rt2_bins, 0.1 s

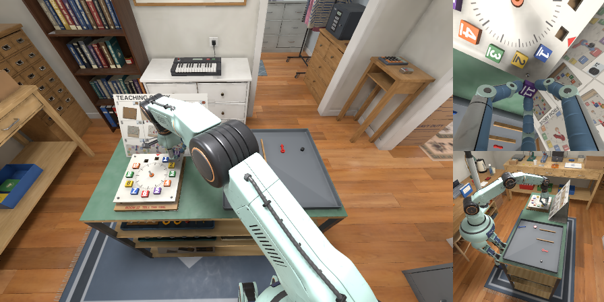R 536 426 109, 9 -3 -100, 100 2 9, 25, tips 0 -19 145, 18 10 147, -19 10 146. Base. Head 0 50. Camera 47 207 703, 64 0 -77, 0 -100 0

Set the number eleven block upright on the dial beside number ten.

0 128 128 128 128 128 128 237 128 128 128 128 128 128 128 129 128 128 137 128 128 128
